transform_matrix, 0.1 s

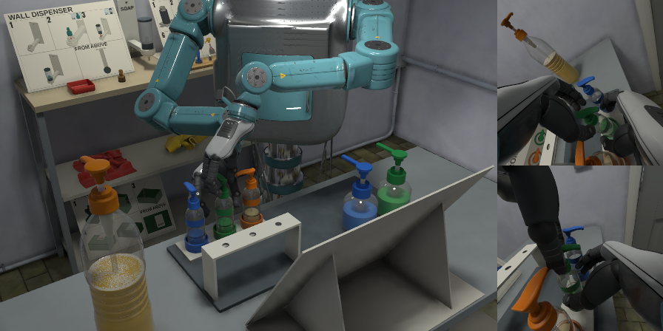R 590 -49 86, 64 45 -62, 54 -84 -4, 53, tips 15 13 124, 23 80 125, 6 80 125. L 602 -38 151, 0 0 -100, -94 34 0, 40, tips 15 -19 124, 24 -74 125, 7 -74 125. Base. Camera 1510 220 707, -86 -19 -48, -21 98 -2
right matrix: 0.538 0.543 0.645 0.590 0.307 -0.839 0.449 -0.049 0.785 -0.044 -0.618 0.086; gripper: 0.053; thumb: 0.015 0.013 0.124; index: 0.023 0.080 0.125; middle: 0.006 0.080 0.125
left matrix: -0.337 -0.941 0.002 0.602 -0.941 0.337 -0.002 -0.038 0.002 -0.002 -1.000 0.151; gripper: 0.040; thumb: 0.015 -0.019 0.124; index: 0.024 -0.074 0.125; middle: 0.007 -0.074 0.125
base: 0.000 0.000 0.000

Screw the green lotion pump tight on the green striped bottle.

right matrix: 0.538 0.543 0.644 0.571 0.308 -0.839 0.450 -0.062 0.785 -0.044 -0.618 0.107
left matrix: -0.337 -0.941 0.001 0.602 -0.941 0.337 -0.003 -0.038 0.002 -0.002 -1.000 0.189
